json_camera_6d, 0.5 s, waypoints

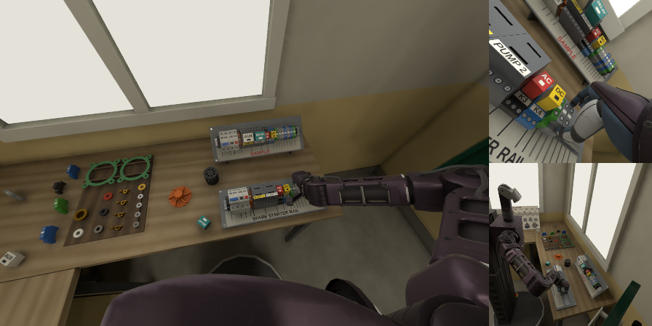R 200 95 669, 15 53 84, -17 -82 55, 24, tips 12 13 104, 13 60 105, 5 38 53, -9 36 47, -18 35 43. Base. Camera 666, 0 -56 -83
{"arm": {"position": [0.200, 0.095, 0.669], "rotation": [-0.975, 0.221, 0.037, -0.165, -0.822, 0.546], "gripper": 0.024, "thumb": [0.012, 0.013, 0.104], "index": [0.013, 0.060, 0.105], "middle": [0.005, 0.038, 0.053], "ring": [-0.009, 0.036, 0.047], "little": [-0.018, 0.035, 0.043]}, "base": [0.000, 0.000, 0.000]}

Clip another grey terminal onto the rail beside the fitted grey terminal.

{"arm": {"position": [0.198, 0.082, 0.651], "rotation": [-0.974, 0.224, 0.036, -0.168, -0.820, 0.546], "gripper": 0.042, "thumb": [0.013, -0.002, 0.104], "index": [0.013, 0.077, 0.106], "middle": [0.005, 0.037, 0.057], "ring": [-0.009, 0.035, 0.050], "little": [-0.018, 0.034, 0.045]}, "base": [0.000, 0.000, 0.000]}
